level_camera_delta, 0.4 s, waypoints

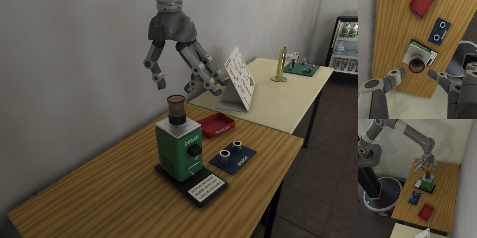R -23 231 570, 0 100 0, 91 0 -42, 54, tips 0 -42 176, 30 120 161, 0 36 177, -30 120 161. Camera 544, -3 51 86, 100 6 0

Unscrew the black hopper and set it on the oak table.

R499544502501554500508t500498501i500505496m500506501r500505496
